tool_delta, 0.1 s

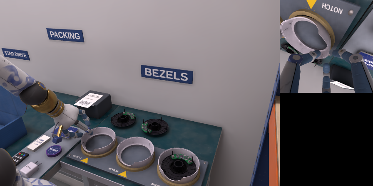R -232 501 677, 39 84 37, -75 6 66, 35, tips 0 -25 147, 23 12 147, -22 13 147. Base. Camera 557, -3 47 88, 100 6 0

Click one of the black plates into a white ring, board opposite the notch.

R490499482497502499499i499500500m501500500 B500500500
